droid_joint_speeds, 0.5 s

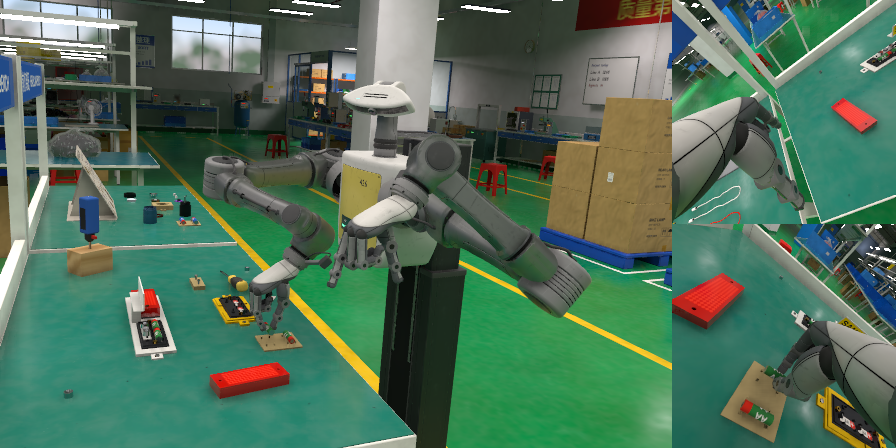R joints 93 5 -81 98 -126 97 -66, 435 189 47, 0 0 -100, 100 -5 0, 0, tips 17 39 134, 18 62 135, 7 47 74, -11 44 66. L joints -17 75 54 131 86 -94 26, 397 546 265, 0 0 -100, -100 0 0, 74, tips 9 10 133, 17 -112 134, 6 -47 80, -11 -43 71. Torso joints 633. Base. Camera 882 1393 568, -44 -87 -21, -90 43 6

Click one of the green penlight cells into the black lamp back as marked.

[0.04, 0.47, -0.09, 0.56, 0.10, -0.04, 0.16, 1.00, 0.000, 0.000, 0.000, 0.000, 0.000, 0.000, 0.000, 0.001, -0.011, 0.000, 0.004, -0.010, -0.01, -0.02, -0.02, 0.01, -0.02, 0.01, -0.01, 0.29, 0.000, 0.000, 0.000, 0.000, 0.000, 0.000, 0.000, 0.000, 0.000, 0.000, 0.000, 0.000, 0.010, 0.000, 0.000, 0.000]
